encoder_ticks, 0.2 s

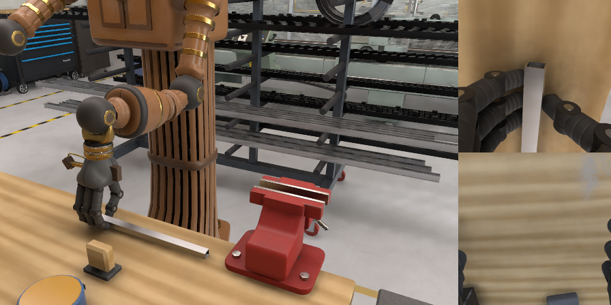R joints 53 0 61 0 -114 -90, 699 -237 234, 0 0 -100, 0 100 0, 126, tips 0 -75 145, 23 74 147, 0 74 147, -23 74 147. L joints 18 1 83 1 -96 0, 571 243 18, 8 0 -100, -100 0 -8, 14, tips 0 15 143, 23 -16 147, 0 -16 147, -23 -16 147. Torso joints 915. Camera 1101 818 495, -82 -41 -40, -45 89 0
2649,2048,2747,2048,748,1024,126,0,-75,145,23,74,147,0,74,147,-23,74,147,2252,2059,2992,2061,955,2049,14,0,15,143,23,-16,147,0,-16,147,-23,-16,147,915

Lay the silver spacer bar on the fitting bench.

2649,2048,2747,2047,747,1024,126,0,-75,145,23,74,147,0,74,147,-23,74,147,2245,2067,3005,2068,959,2052,34,0,31,144,23,-29,146,0,-29,146,-23,-29,146,915
